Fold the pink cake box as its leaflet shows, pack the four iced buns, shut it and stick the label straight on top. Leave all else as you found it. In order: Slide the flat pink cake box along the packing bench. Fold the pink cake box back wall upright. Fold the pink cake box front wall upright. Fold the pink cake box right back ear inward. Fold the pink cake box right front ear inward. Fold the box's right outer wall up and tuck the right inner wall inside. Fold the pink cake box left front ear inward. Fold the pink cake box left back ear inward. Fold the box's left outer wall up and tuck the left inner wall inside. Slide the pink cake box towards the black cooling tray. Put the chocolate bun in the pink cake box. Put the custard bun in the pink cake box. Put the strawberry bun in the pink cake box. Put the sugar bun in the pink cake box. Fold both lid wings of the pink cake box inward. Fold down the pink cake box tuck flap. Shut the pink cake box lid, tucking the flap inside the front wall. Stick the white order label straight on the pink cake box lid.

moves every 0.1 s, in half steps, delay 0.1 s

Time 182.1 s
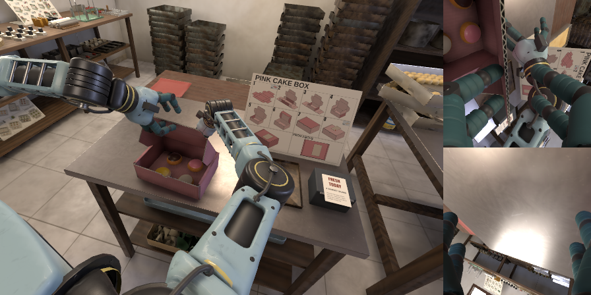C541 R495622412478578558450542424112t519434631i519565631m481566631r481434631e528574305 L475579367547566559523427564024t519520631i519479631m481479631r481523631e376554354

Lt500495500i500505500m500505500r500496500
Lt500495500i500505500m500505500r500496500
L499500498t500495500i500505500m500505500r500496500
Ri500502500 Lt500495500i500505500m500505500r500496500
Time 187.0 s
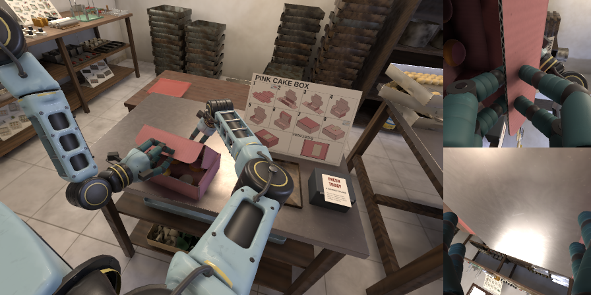C541 R496622412477578558450542424112t519434631i519569630m481566631r481434631e527574306 L472603359554518582507402517002t518509630i519491632m481487633r481504629e412527339

Ri500514492 L504526499476486511500t500520500i500479498m500484497r500524501
Ri500510494 L504524501475484513500t501520500i500481498m500484497r500524501
Ri500506496 L505524502475484513500t501516499i500490499m500492499r500515501
Ri500503498 L504522505476484515500t501509500i500499500m500499500r500508501e492500503
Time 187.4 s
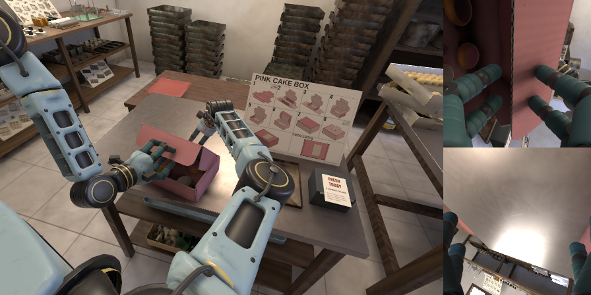C541 R496622412477578558450542424112t519434631i519577626m481566631r481434631e528574305 L472607359546530583511405529043t519531630i519472630m481472630r481526630e411529340

Ri500502499 L505522507476484515500t500495500i500509499m500509499r500493500e494500502
Ri500500499 L505520507476484515500t500490500i500510499m500510499r500489499e494498502
Ri500499500 L504518505476486515500t500489499i500509498m500509498r500486498
Ri500498500 L503514508476488515500t500492499i500507498m500507498r500487498
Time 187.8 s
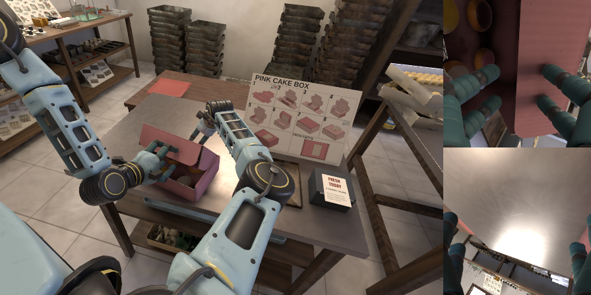C541 R496622411477578558450542424112t519434631i519574627m481566631r481434631e528574305 L473610360538542583514409539036t519530630i519477630m481477630r481527630e410528340

Ri500498501 L502504506478490515500t500500501i500493502m500493502r500504502
Ri500498501 L499476496471492515500m500491502r500509503
Ri500498501 L495446485465496515500t500503502i500492502m500492502r500512504
Ri500499501 L492420479457498518500r500510503
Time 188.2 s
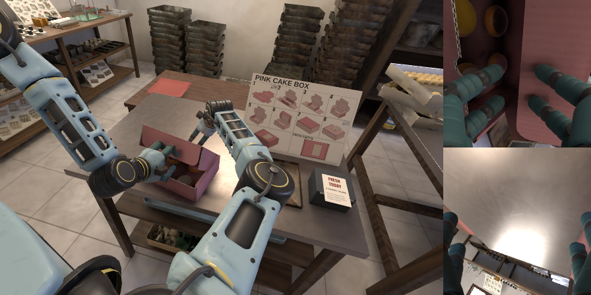C541 R496622412477578558450542424112t519434631i519569629m481566631r481434631e528574305 L473611360529554579518416551033t519526630i519477630m481477631r481522630e408527340

Ri500499501 L492406479453500517500t500501500r500507501e417448494
L497400492451500518500r500505501
L504398505450502516500r500503500
Ri500499500 L511400517450502516500r500498500
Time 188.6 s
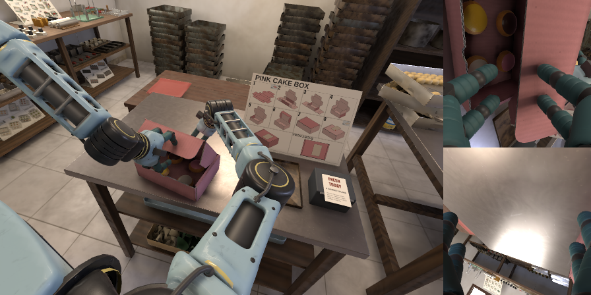C541 R495622412477578558450542424112t519434631i519567631m481566631r481434631e528574305 L471600358522572565524431568038t519527631i519473631m481473631r481531632e396520340

L514408527449502517500r500496499
L517430541449502517500
L522456554449502517500
L524480566450500516500
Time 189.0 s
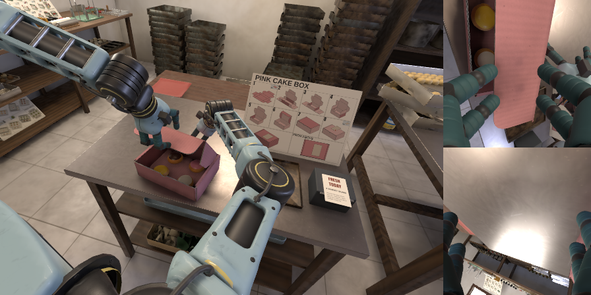C541 R495622412477578558450542424112t519434631i519566631m481566631r481434631e528574305 L473586361514589544530454583038t519527631i519473631m481473631r481529632e391520341

L525494568452500515500r500499500
L519500551466500510500
hold
hold
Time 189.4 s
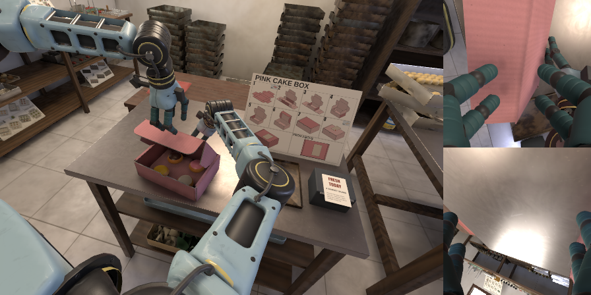C541 R496622412477578558450542424112t519434631i519566631m481566631r481434631e528574305 L477584371506598518533481592038t519527631i519473631m481473631r481527631e399528344

hold
hold
hold
R504500492500504500500 L493514494509510495500
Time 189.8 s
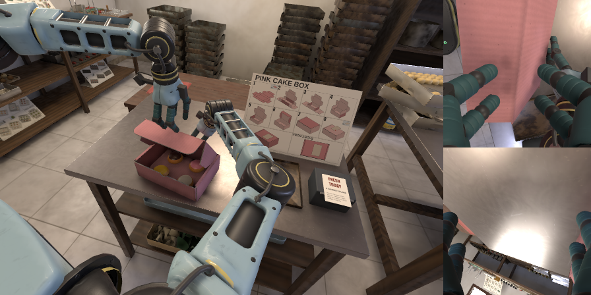C541 R495622411478578558450542424112t519434631i519566631m481566631r481434631e528574305 L477584372505599516533483593038t519527631i519473631m481473631r481527631e399529344

R508500486500510500500 L486528484518518491500
R511498483500514500500 L480544473524518489500
R512498481500516500500 L479552465524512489500
L479560461522506490500
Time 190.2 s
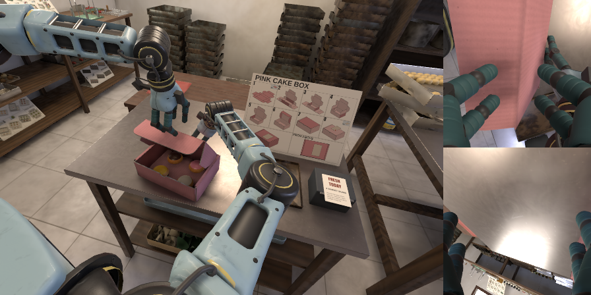C541 R497622411480578559447542426112t519434631i519566631m481566631r481434631e530574304 L476588371510597523538475589038t519527631i519473631m481473631r481527631e395528345

L483564464522502490500
Ri500501500 L487566471522502490500e491496499
Ri500502500 L491566480522500490500e501498497
L496564489526500489500
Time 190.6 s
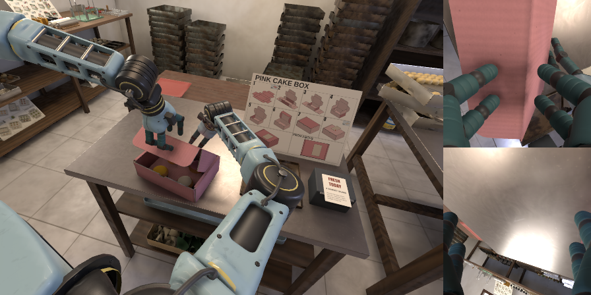C541 R498622409483578560443542429112t519434631i519565631m481566631r481434631e531574303 L473597366516593534539462584038t519527631i519473631m481473631r481527631e391527345

L499560496529500487500
Ri500502499 L501554504535500485500
R499498498 L503548508538500482500
Ri500503498 L503544508536502483500m500502500
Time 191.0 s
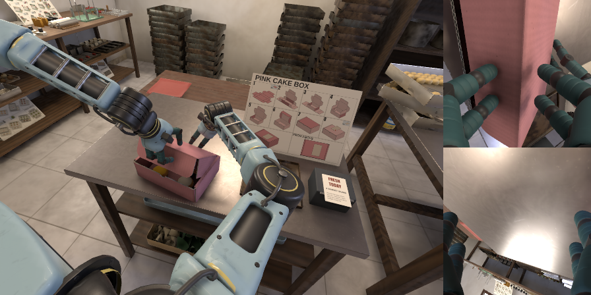C541 R498622409483578560443542429112t519434631i519564632m481566631r481434631e531574303 L473606365521585547536448578038t519527631i519473631m481472631r481527631e392527345

Ri500505498 L502542506531502485500
L500544500518502491500e527520505
Ri500508497 L497546492506500498500m500503500e521518505
Ri500508497 L493536488488500507500
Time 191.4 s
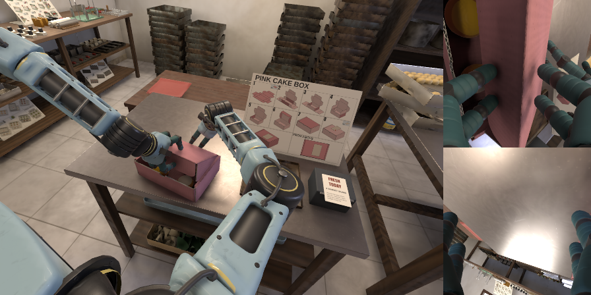C541 R498622409483578560444542429112t519434631i519563632m481566631r481434631e531574303 L474613366528575560532433568039t519527631i519472631m481472631r481527631e396529345

Ri500508497 L492526484473498512500i500501500
L489516483462498518500t499499500
Ri500508496 L491512482456498520500m500505499
L491514482453500522500i500502500
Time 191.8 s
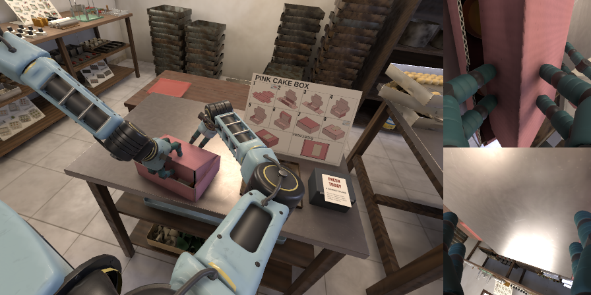C541 R498622409482578560444542429112t519434631i519565632m481566631r481434631e531574303 L473617364524581553534442574041t519529631i519472631m481471632r481529631e396530346

L491516482453500522500t500497500r500497499
L494522483450500520500i500503500m500506499
L495526485452500520500t500496500i500502500r500496499
Ri500501499 L495530487457500518500i500500499
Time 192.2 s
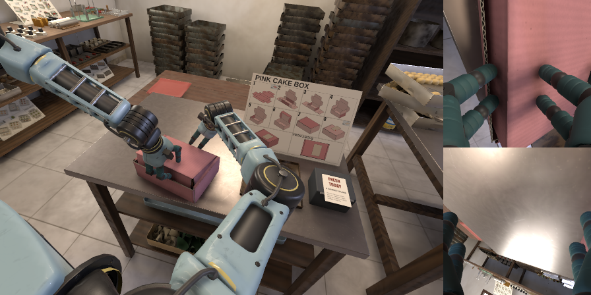C541 R498622409482578560443542429112t519434631i519571629m481566631r481434631e531574303 L471621361513595529540468586039t518528631i519474631m481474631r481528631e395535348

Ri500497502 L497530491467500514500i500499500
Ri500495502 L497526492t500497499m500498501r500500501
Ri500495502 L499520496489500504500m500494502
Lm500491503r500501500
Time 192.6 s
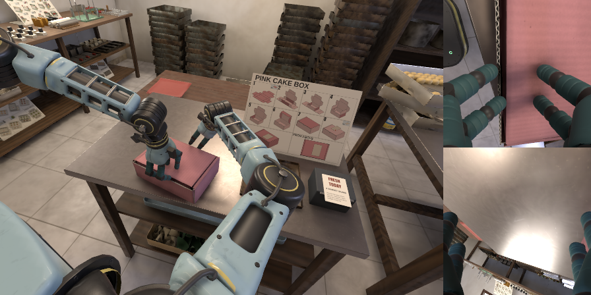C541 R498622409483578560443542429112t519434631i519569630m481566631r481434631e531574303 L470623359506599513542485590037t518526631i519473631m481482628r481526631e396540350

Lm500488504r500501500
Lm500486505
Lt501500500m500484505
Lm500482505
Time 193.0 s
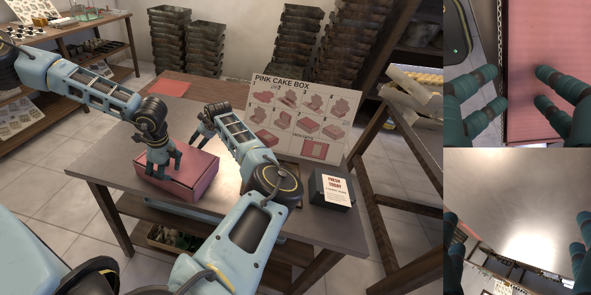C541 R498622409483578560443542429112t519434631i519566631m481566631r481434631e531574303 L470624359506599510542488590036t518525631i519473631m481482628r481527631e396541350

Lt501501501m500480506
Lm500478506
R502498499 Lt500502501m500477506
Lm500476505
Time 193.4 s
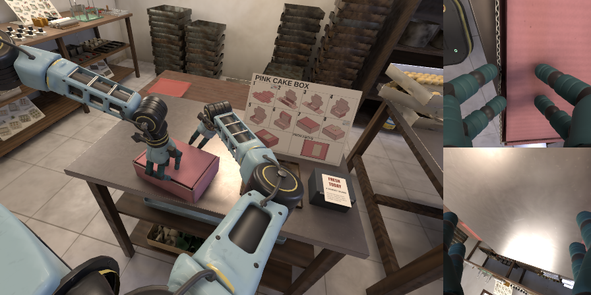C541 R498622409483578560443542429112t519434631i519566631m481566631r481434631e531574303 L470623359506599510542488590036t519525631i519473631m481480629r481527631e396541350

Lt499503500m500475504
Lt499503500m500475503
Lt499503500m500477503
Lt500504501
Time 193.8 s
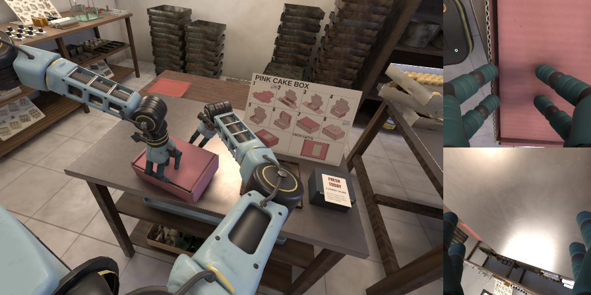C541 R498622409483578560443542429112t519434631i519566631m481566631r481434631e531574303 L470623359506599510541488590036t519525631i519473631m481472631r481526631e396541350

hold
R502500499 Lt500502500m500497500
Lm500513499
Lt500502501m500516498
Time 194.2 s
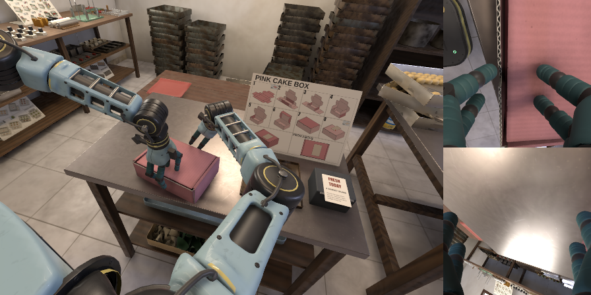C541 R498622409483578560443542429112t519434631i519566631m481566631r481434631e531574303 L470625359505599511541487590038t519527631i519473631m481458633r481526631e397541350

R502498499501498497500t500507500i500492500m500492500r500507500 L497498499500502500500m500512498
R506488498506490487500t500512500i500487500m500488500r500512500 L491468499504504492500e478474497
R511476496513482476500t500511500i500488500m500488500r500512500 L480434499510506486500r500502501e449456495
R517460487516478469500t500511500i500488500m500489500r500511500 L456410503511506483500r500501500e418444492
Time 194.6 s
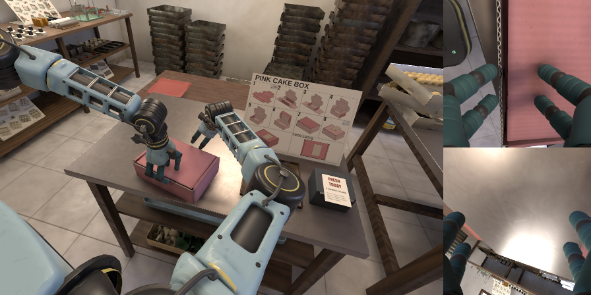C541 R499622409483578561446544428098t519443631i519557631m481557631r481442631e532574303 L470623360507599512542486590039t519528632i519473631m481472631r481527631e396540350

R521446475516478469500t500511500i500488500m500489500r500511500 L433410508508504486500t500499500r500499500
R530428455511486477500t500511500i500488500m500489500r500511500 L404430516500500494500r500499500
R543418437506494483500t500511500i500488500m500489500r500511500e564456449 L383452524494496502500m500501500
R565428421506500487500t500511500i500488500m500489500r500511500 L369470531488492509500
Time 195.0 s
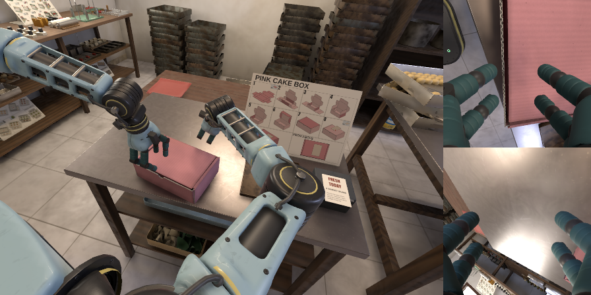C541 R503613405489575565461557428071t519457631i519543631m481545631r481455631e537570299 L460611361514598516542479588039t519528632i519473631m481472631r481527631e382532348

R583448408508502486500t500511500i500488500m500489500r500511500 L363478533487492511500
R600474400512504485500t500512500i500488500m500488500r500511500 L360482532485490512500
R610496398513504484500t500512500i500488500m500488500r500512500 L360482532485490512500e398510471
R616510398513504484500t500506500i500490500m500488500r500512500 L360484530486490514500
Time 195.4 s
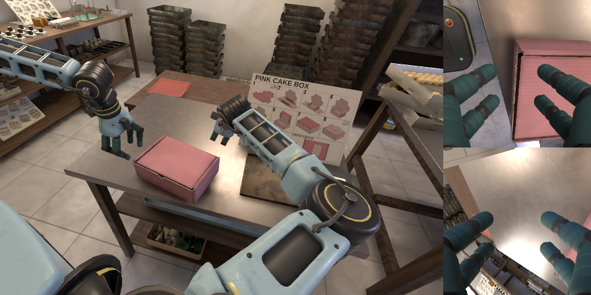C541 R518605391496571570466565432039t519473632i519528631m481530631r481470632e553565282 L437607367509599509539488591039t519527632i519473631m481473631r481527631e359533345

R618516397514504486500t500506500i500495500m500494500r500506500 L360482532486490514500
R620518397514504486500i500497500m500495500r500506500 L360484532486490514500
R620518397515504484500t500505499i500495499m500495499r500506499 L369484531488490513500
R620518397515504484500t500502499i500499499m500498499r500502499 L403490520491492510500
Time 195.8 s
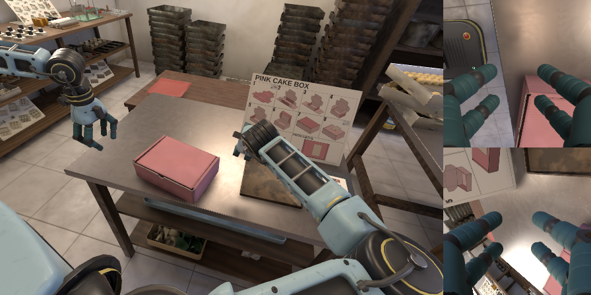C541 R534607377502566575469572438028t519478631i519522631m481523631r481477632e559566267 L418605371504600503535495594039t519527632i519473631m481473631r481527631e348535340

R618518397515504484500t500500499i500499500m500499500r500501500 L444494510494496507500
R620518398515504484500t500499500 L475498503
R620518398515504484500
R620518398515504484500
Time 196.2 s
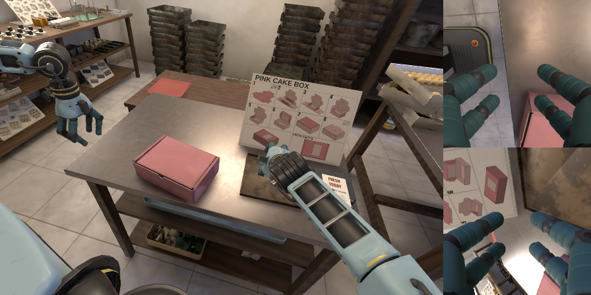C541 R552609362509559580475579445025t519479631i519521631m481521631r481479631e562565246 L409604373501600500533500594039t519527632i519473631m481473631r481527631e342538337

R618518397515504484500
R618516397515506484500i500501500
R619516399517506483500
R619516399517504483500e473492427 Le503498501
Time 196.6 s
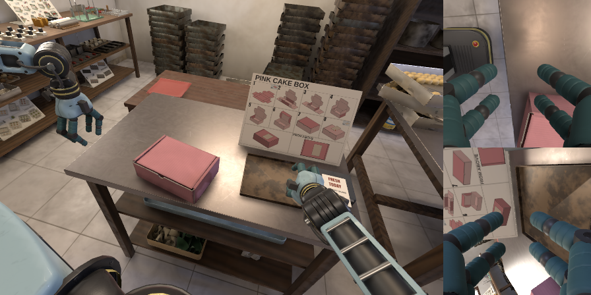C541 R573612345517550585481586453026t519479631i519521631m481521631r481479631e559559226 L409604373500600500533500594039t519527632i519473631m481473631r481527631e342538337

R617518400515504484500e473506431 Le503498501
R616518398515504484500
R608516405516504486500
R579510431511504490500
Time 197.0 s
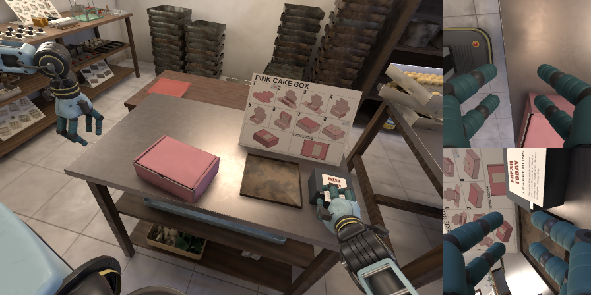C541 R589615332522542588487591460026t519479631i519521631m481521631r481479631e556560218 L409604373500600500533500594039t519527632i519473631m481473631r481527631e342537337

R544506458
R517502483503502497500
hold
hold
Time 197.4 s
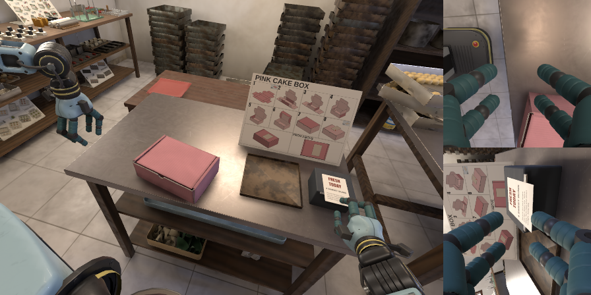C541 R597616325524538589490593464026t519479631i519521631m481521631r481479631e554561214 L409604373500600500533500594039t519527632i519473631m481473631r481527631e342537337

hold
hold
hold
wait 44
R500514506508500497500e500526506
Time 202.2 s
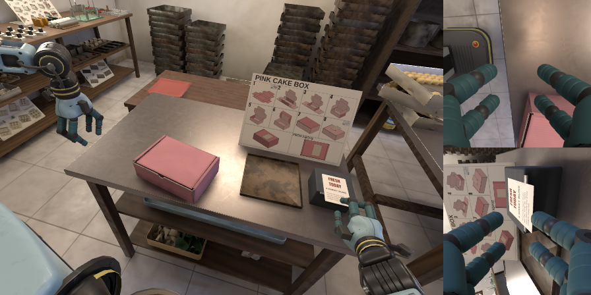C541 R597616325524537590490593464026t519479631i519521631m481521631r481479631e554561214 L409604373500600500533500594039t519527632i519473631m481473631r481527631e342537337

R501530519518500496500e504548516
R499546532526498495500e514552538
R502552542529498492500e534516577
R509552543528500490500
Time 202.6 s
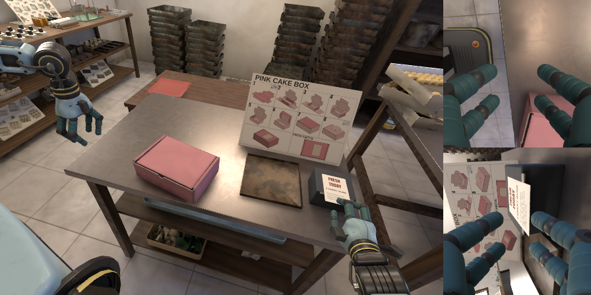C541 R597621330523527593492596474026t519479631i519522631m481521631r481479631e555567219 L409604373500600500533500594039t519527632i519473631m481473631r481527631e342537337

R516540543520504491500
R518526543512504493500
R514512544e517492581
R509506542e509500560
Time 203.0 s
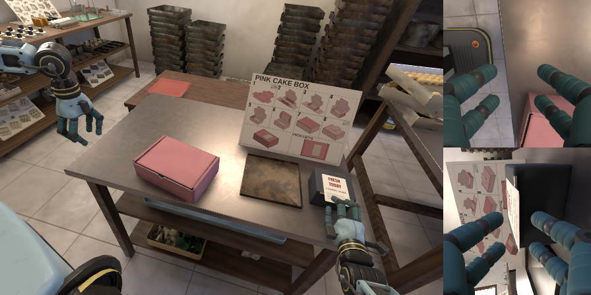C541 R599626336524518595495598483026t519479631i519522631m481521631r481479631e560564232 L409604374500600500533500594039t519527632i519473631m481473631r481527631e342537337

R504502528
R502500516
hold
hold
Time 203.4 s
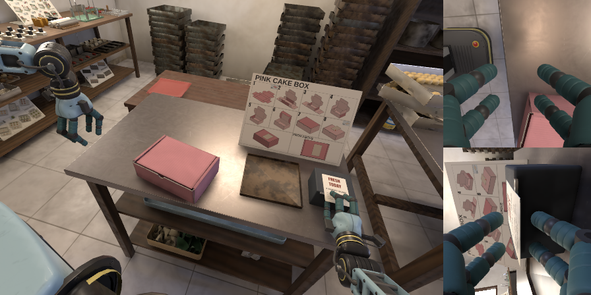C541 R600627341525517595496599483026t519479631i519522631m481521631r481479631e562564239 L409604373500600500533500594039t519527632i519473631m481473631r481527631e342537337

hold
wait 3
R495496498
hold
hold
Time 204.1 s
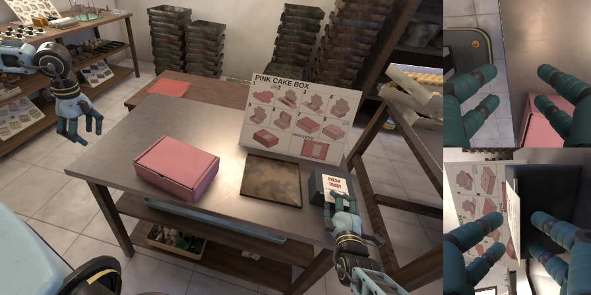C541 R600627341525517595495598483026t519479631i519522631m481521631r481479631e562564239 L409604373500600500533500594039t519527632i519473631m481473631r481527631e342537337

hold
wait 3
Rt500504500i500495500m500495500r500506500
hold
Rt500504500i500495500m500494500r500506500
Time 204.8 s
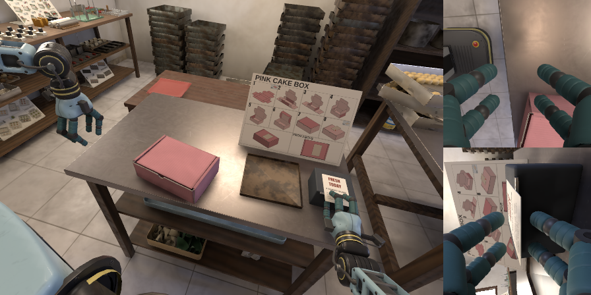C541 R600627341525517595495598483020t519482631i519518631m481518631r481483631e561564239 L409604373500600500533500594039t519527632i519473631m481473631r481527631e342537337

Rt500504500i500495500m500494500r500506500
Rt500504500i500495500m500494500r500506500
Rt500504500i500495500m500494500r500506500
Rt500504500i500495500m500494500r500506500
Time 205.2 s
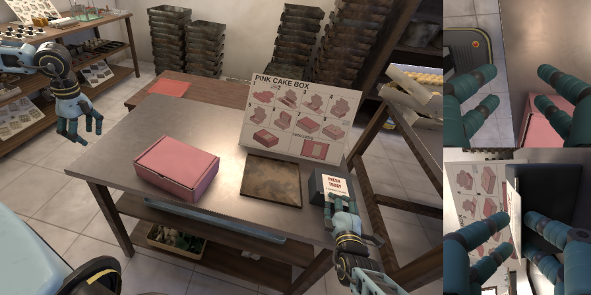C541 R600627341525517595495598483011t519486631i519514631m481512631r481489631e561564239 L409604373500600500533500594039t519527632i519473631m481473631r481527631e342537337

Rt500504500i500495500m500494500r500506500
Rt500504500i500495500m500495500
Rt500504500i500495500m500499499r500501499
Rt500504500i500495500m500499499r500501499
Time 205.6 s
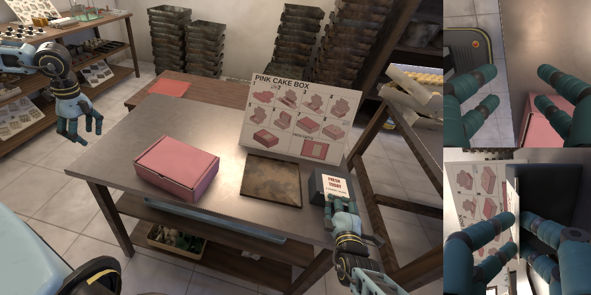C541 R600627341525517595495598483000t519492631i519507631m481507632r481493632e561564239 L409604373500600500533500594039t519527632i519473631m481473631r481527631e342537337

Ri500498500m500498499r500503499
Rt500504498i500492496m500489496r500512496
Rt500509495i500484491m500481491r500519491
Rt500513492i500478486m500476486r500524486
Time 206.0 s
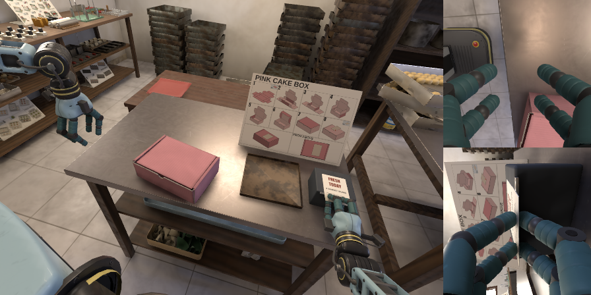C541 R600627341525517595495598483000t519493631i519506631m481507631r481494632e561564239 L409604373500600500533500594039t519527632i519473631m481473631r481527631e342537337

Rt500512493i500480488
Rm500477487
Rm500478487
R497494492
R494486483
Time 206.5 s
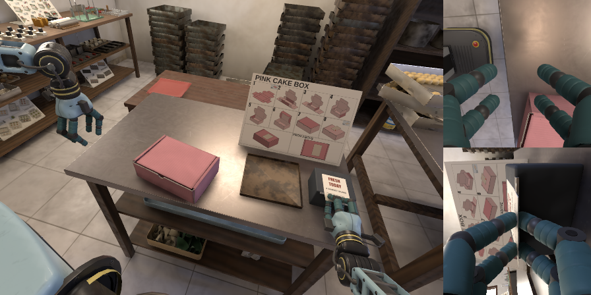C541 R600627341524517595495599483000t519494630i519505630m481505631r481495631e561564239 L409604373500600500533500594039t519527632i519473631m481473631r481527631e342537337

R490476474
R490468465
R490454466
R490442467e482494432 Le503498501
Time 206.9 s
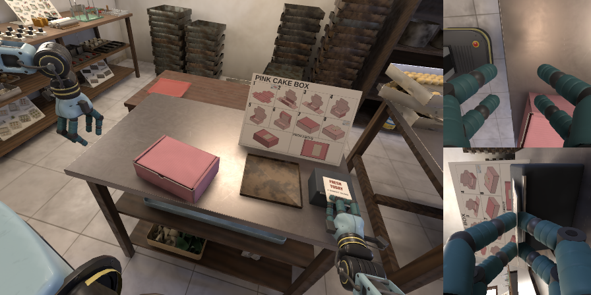C541 R599624337525517595495598483000t519494630i519505630m481505631r481495631e561564233 L409603373500600500533500594039t519527632i519473631m481473631r481527631e342538337

R491430469
R490422467
R492428473
R495452481
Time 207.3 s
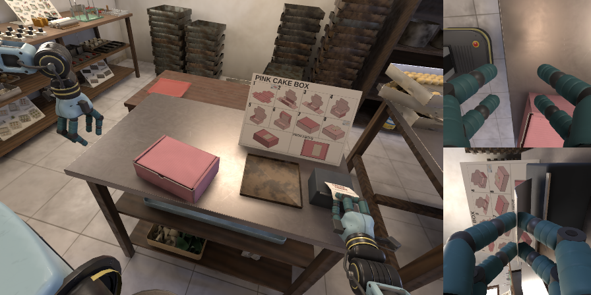C541 R598614333525518595495598483000t519494630i519505630m481505631r481495631e557563222 L409604373500600500533500594039t519527632i519473631m481473631r481527631e342537337

R496474489
hold
hold
hold
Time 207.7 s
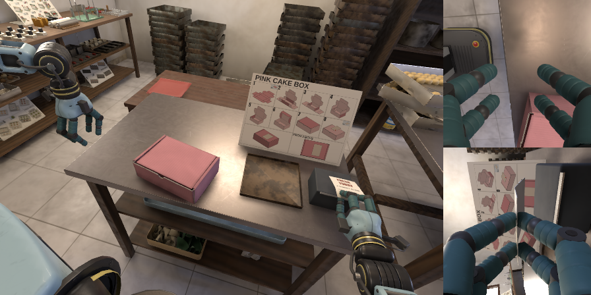C541 R598610331525518595495598483000t519494630i519505630m481505631r481495631e555563217 L409604373500600500533500594039t519527632i519473631m481473631r481527631e342537337

R497498499
hold
hold
hold
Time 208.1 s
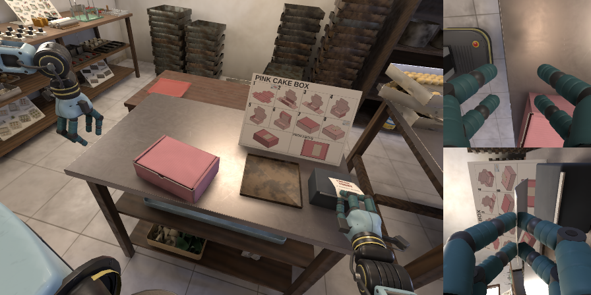C541 R598609331525517595495598483000t519494630i519505630m481505631r481495631e555563217 L409604373500600500533500594039t519527632i519473631m481473631r481527631e342537337

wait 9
Rt500511495r500524485
hold
hold
hold
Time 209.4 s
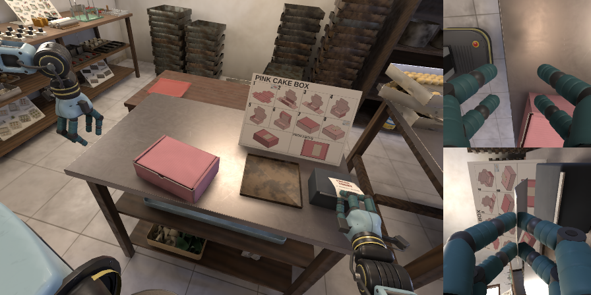C541 R598610331525517595495598483000t519494630i519505630m481505631r481495631e555563218 L409604373500600500533500594039t519527632i519473631m481473631r481527631e342537337

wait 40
Rt500510495i500482490m500477486
hold
hold
hold
hold
hold
hold
hold
hold
hold
hold
hold
R455494512500502500500 L540498515500502500500
R413492525500504500500 L583498529500506500500
R375490537498506501500 L622498543500508500500
R361494540496506501500 L641500547500510500500
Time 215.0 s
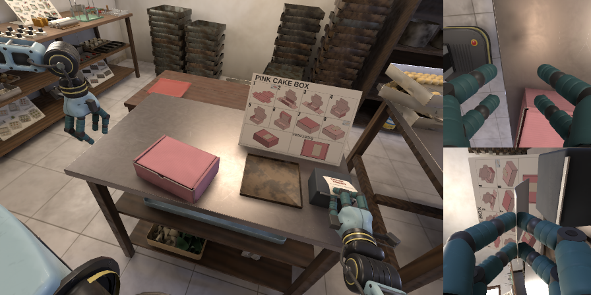C541 R588608334527517595495599484000t519494630i519505630m481505631r481495631e555564216 L418603377499600499535501594039t519527632i519473631m481473631r481527631e351535342

R355496540494506502500 L645500547502510499500
R352496539494506500500 L647500546501510497500
R352494539494508500500 L646500545501510497500e653512527
R352494539494508500500 L647500546501510497500
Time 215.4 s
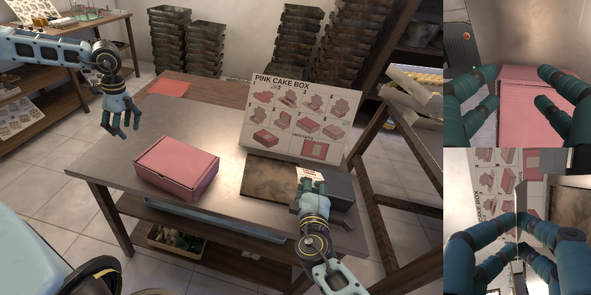C541 R569607340529518594494598483000t519494630i519505630m481505631r481495631e556562219 L437603384499600499539501592039t519527632i519473631m481473631r481527631e368535348

R354496538494508502500 L648500548503512497500
R354496538494506502500 L641500547503510497500
R354494538496506501500 L603500532503508497500
R352492539496506501500e514516650 L561500516
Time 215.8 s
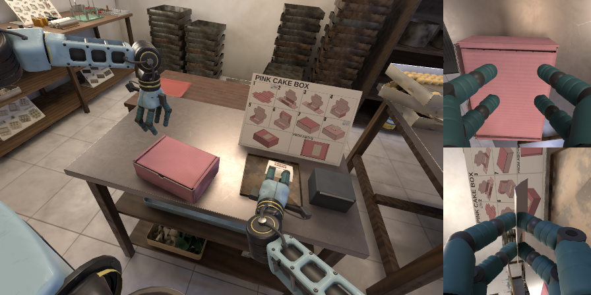C541 R547607346533521592492598481000t519494630i519505630m481505631r481495631e560563231 L460603392499600499544502590039t519527632i519473631m481473631r481527631e393539350

R351490540496506499500e502514670
R349490540496506499500e487516679
R351492540496506499500e467520683 L497498499
R352490539498506501500e444526680
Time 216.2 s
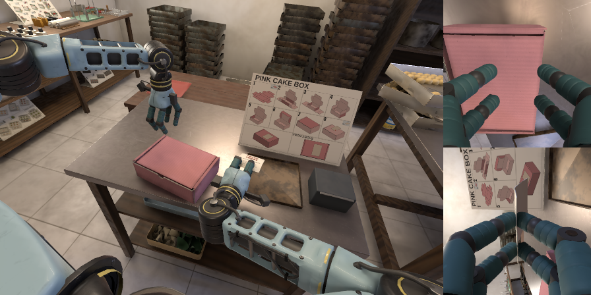C541 R525606353536523590491597479000t519494630i519505630m481505631r481495631e562566255 L465603393500600500545500589039t519527632i519473631m481473631r481527631e402542349

R354490538498508501500e427528674
R354490538498508501500r500525484
R352490539496508501500
R351492540496506501500
